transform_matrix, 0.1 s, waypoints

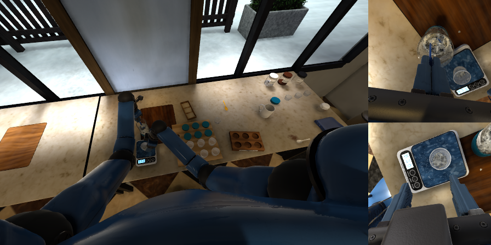R 461 139 159, 7 41 -91, 98 -18 0, 66. L 637 200 191, 9 4 -100, -73 -68 -9, 6. Base. Head -10 57. Camera 99 -13 922, 53 -10 -84, -18 -98 0
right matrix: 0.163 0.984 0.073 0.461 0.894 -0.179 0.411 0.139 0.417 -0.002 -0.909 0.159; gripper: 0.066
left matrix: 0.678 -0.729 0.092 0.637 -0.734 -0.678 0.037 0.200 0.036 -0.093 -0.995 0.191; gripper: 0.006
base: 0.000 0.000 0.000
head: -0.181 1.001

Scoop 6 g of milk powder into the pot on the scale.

right matrix: 0.165 0.983 0.074 0.462 0.894 -0.181 0.409 0.140 0.416 -0.002 -0.910 0.158
left matrix: 0.668 -0.720 0.188 0.627 -0.726 -0.686 -0.051 0.212 0.165 -0.102 -0.981 0.200; gripper: 0.000
head: -0.181 0.986
